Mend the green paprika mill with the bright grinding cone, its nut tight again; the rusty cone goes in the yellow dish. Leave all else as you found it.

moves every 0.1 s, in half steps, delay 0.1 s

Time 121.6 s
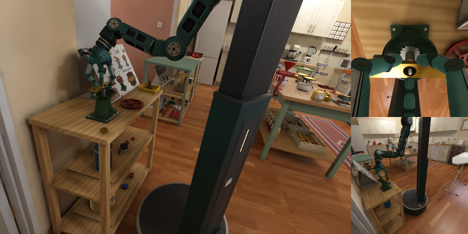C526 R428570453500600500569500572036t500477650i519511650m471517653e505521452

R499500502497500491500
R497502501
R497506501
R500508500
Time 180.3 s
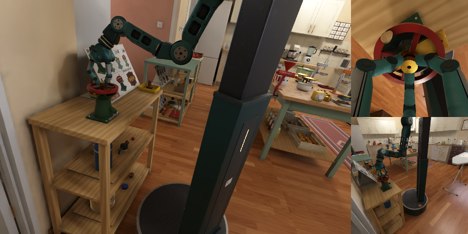C526 R431568452501600499599499516022t500480651i516509652m483510651e512524448

hold
hold
Rt500506498i491495496m509495496
R501498498500502500500t500499500i499500500m501500500
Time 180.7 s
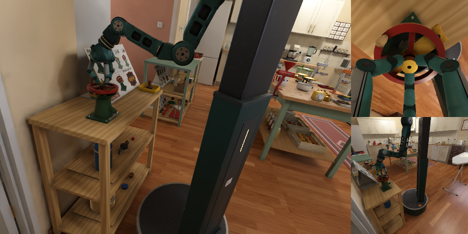C526 R431568452500600500599500512022t500481651i516509652m483510651e512524448

Ri501500500m499500500
R501500498500492500500t500499500i501501500m499501500
R500500500500458500500t500499499i501501499m498501499
R500500500500422500500t500498500i502501500m498501500
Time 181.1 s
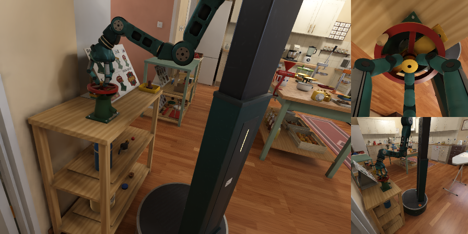C526 R431568452501600500598500518026t500478652i519511652m482510652e512524448

R500500500500404500500t500497500i502501500m497502500
R497500501500400500500i502501499
R499500502500402500500t500499500
R499500502500400500500t500501501i498499501m501499501
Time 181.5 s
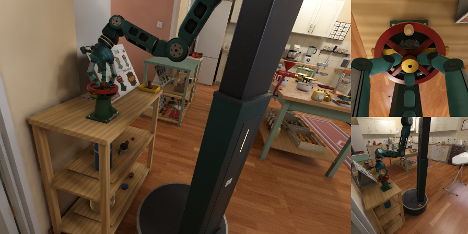C526 R431568452501600501564499577032t500475652i521512652m479512652e507522452

R499500502498400499500t500503501i498499501m503498501
R497498501498408499500t500503501
R498498499498444499500t500505500i496498500m504498500
R500500500500482500500t500503499i496498499m504498498
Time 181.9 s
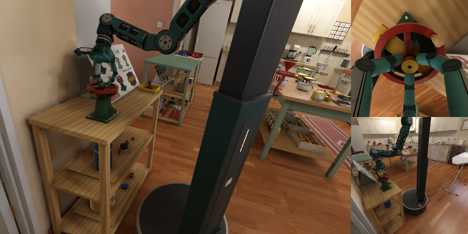C526 R430568452500600500500500600027t500478653i519511652m481511653e496516455

Rt500506497i490494496m510494495
R500500500500510500500t500510495i485491492m516491492
R500500500500542500500t500511495i484491491m516491492
R500498500500578500500
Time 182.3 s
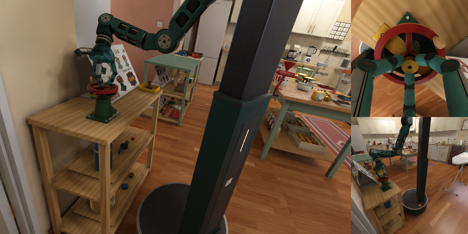C526 R430568452500600500504500600022t500481651i517510652m483510652e495516455

R500498500500596500500
R501498498500598500500t500511495m516491491
R503498499500598500500t500512494i483490490m518490490
R503498499502598501500
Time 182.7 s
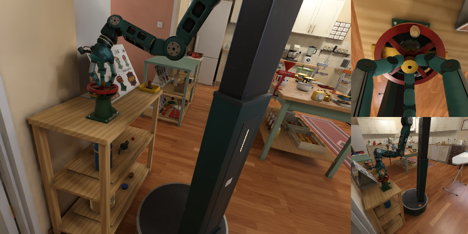C526 R430568452501600500574499567022t500481651i517510652m484510652e507522452

R501498498502598501500m517490490
R501498498501592503500t500509496i487492493m513492493
R501498498501556503500t500503499i495497498m505497498
R501498498500522500500t500499500i501500500m499500500
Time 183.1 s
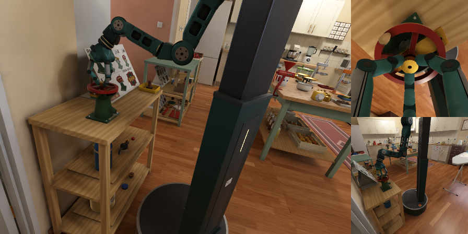C526 R430568452500600499599500515022t500481651i517510652m483510652e512523449

R501498498501504498500t500499500
R500500500501492498500t500498500i501501500m498501500
R502500501500456500500t500498500i501501500m498501500
R503500499500420500500t500495500i504502500m495503500
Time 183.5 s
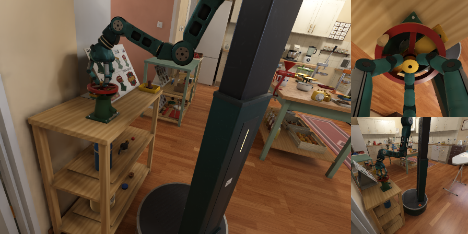C526 R431568452501600500597499524027t500478652i519511652m481511652e511523449

R500500500500404500500
R499500502500402500500t500496500i503502500
R499500502500402500500
R499500502500400500500t500502501i497498500m502499500
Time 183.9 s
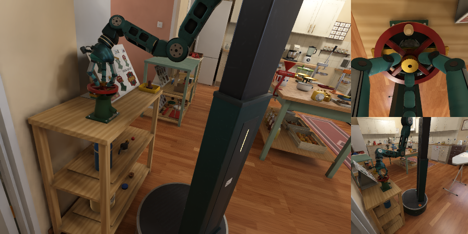C526 R431568452500600501564499577036t500474652i523513652m477513652e507522452

R499500502498400499500t500503501i496497500m504498500
R500500500498408499500t500504500
R498498499498444499500t500505500i496497500m504498500
Rt500501500i499499500m501499500
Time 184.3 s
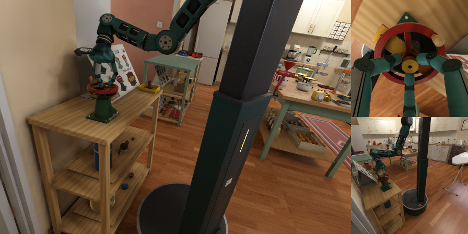C526 R431568452500600500500500600029t500477652i520511653m480511652e496516455

R500500500500500500500t500505498i493496497m506497497
R502500501500510500500t500509496i487493494m512493494
R502500501500542500500t500514493i481489489m518489490
R500500500500578500500t500512494
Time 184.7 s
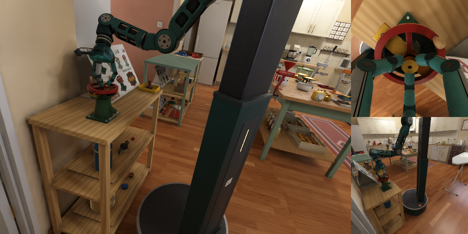C526 R430568452500600500510500599022t500481651i517510652m483510651e496517455

R500498500500596500500
R503498499502598501500
R503498499502598501500
R503498499500598500500
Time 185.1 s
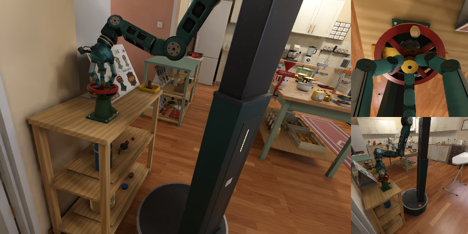C526 R430568452501600500573499568022t500481651i517510652m483510651e507522452

R503498499500600500500
R501498498502592501500
R501498498501558503500
R501498498501522503500
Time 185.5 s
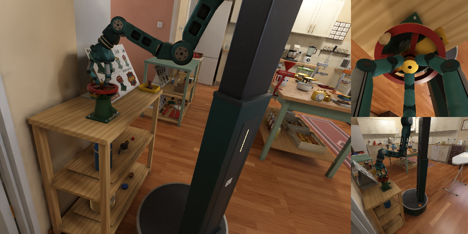C526 R430568452500600499599500514022t500481651i517510652m483510651e512524448

hold
hold
Rt500509497i486492493m513493494
R503498499501502498500t500503499i495497498m504497498
Rt500499500i501500500m499500500
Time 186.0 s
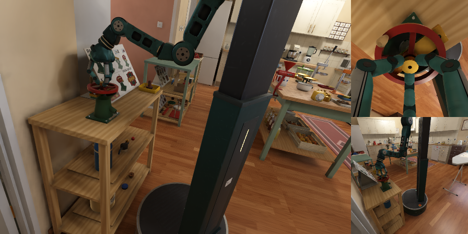C526 R430568452500600500599500512023t500481651i517510652m483510652e512524448

R501500498500494500500
R500500500500458500500t500499500i501501500m498501500
R502500501500420500500t500498500i501501500m498501500
R502500501500404500500t500496499i502501499m497502500
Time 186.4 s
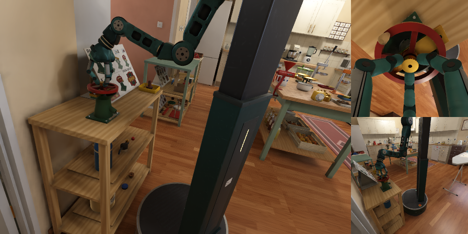C526 R431568452500600500597500524027t500479652i520511653m482510652e512523449

R499500502500402500500
R497500501500400500500t500498500i503501500m498501500
R497500501498400499500t500498501m498501500
R499500502498400499500m498501500
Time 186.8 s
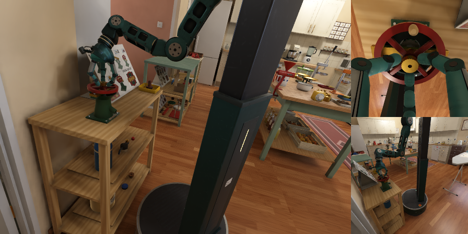C526 R431568452500600501556499583033t500475651i521512652m479512652e504521453

R499498502500406500500t500500501i498499500m501499501
R500500500500442500500t500506501i496498500m503498501
R500504500t500509500
Rt500505500i496498500m505497500
